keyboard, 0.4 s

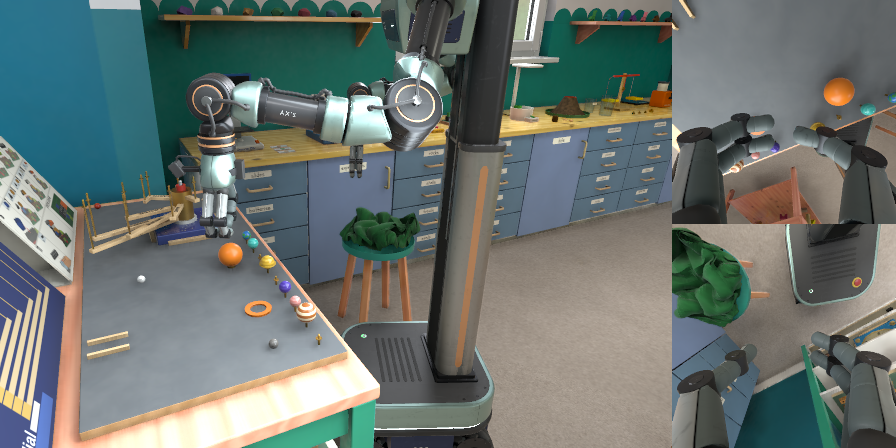R 70 431 1472, 0 100 3, -10 3 -99, 60, tips 0 -39 146, 12 38 146, -12 38 146. L -194 341 763, 0 100 0, 7 0 100, 18, tips 0 18 129, 12 -17 131, -12 -17 131. Base. Camera 477, 0 39 92, 100 -1 0

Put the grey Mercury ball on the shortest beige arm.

L> d45 f35 s77 x1
